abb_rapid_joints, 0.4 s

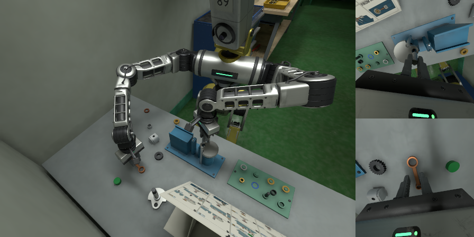R joints 97 42 -113 74 -80 74 -39, 535 -286 57, 0 0 -100, 93 -36 0, 26. L joints 117 13 -107 99 -64 77 38, 380 -7 185, -1 0 -100, -67 -74 1, 14. Torso joints 348. Base. Camera 786 74 764, -60 -29 -75, -38 92 -5
T_ROB_R: MoveAbsJ [96.8,42.0,-112.7,74.2,-79.9,73.8,-39.3], vmax, fine, tool0;
T_ROB_R: g_MoveTo 25.7;
T_ROB_L: MoveAbsJ [117.3,12.5,-106.7,99.4,-64.3,76.6,37.7], vmax, fine, tool0;
T_ROB_L: g_MoveTo 14.3;
Set_torso [347.9];
Set_base [0.0,0.0,0.0];

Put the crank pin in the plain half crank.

T_ROB_L: MoveAbsJ [115.5,12.1,-108.4,100.0,-66.8,74.6,38.5], vmax, fine, tool0;
T_ROB_L: g_MoveTo 0.0;
Set_base [-0.1,0.0,0.0];
